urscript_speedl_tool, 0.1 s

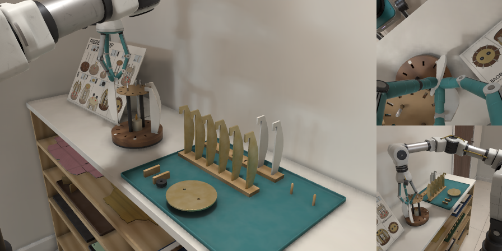R -247 279 1069, -1 100 -2, 46 2 89, 0, tips 0 -9 199, 5 3 199, -4 3 199. Base. Camera 478, 0 39 92, 100 1 0

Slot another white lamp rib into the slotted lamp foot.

speedl(in_tool([-0.052, -0.006, 0.000, 0.00, 0.00, 0.00]), a=5)
rq_move(250)
set_thumb([0.000, 0.000, 0.000])
set_index([0.000, 0.000, 0.000])
set_middle([0.000, 0.000, 0.000])
set_base([0.000, 0.000, 0.00])
